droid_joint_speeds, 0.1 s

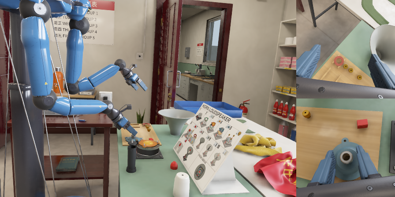R joints -48 -2 86 -15 -40 -158, 435 129 62, 59 41 -69, 57 -82 -1, 42. L joints 25 -12 135 -10 -78 -160, 429 421 276, 56 45 -70, 69 -71 11, 94. Torso joints 747. Base. Camera 641 -1115 493, -10 98 -18, 99 11 5

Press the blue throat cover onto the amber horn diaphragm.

[0.01, 0.09, -0.28, -0.05, 0.18, 0.06, 0.56, 0.00, -0.01, 0.01, 0.00, 0.00, 0.00, 0.00, 0.000, 0.000, 0.000, 0.00]
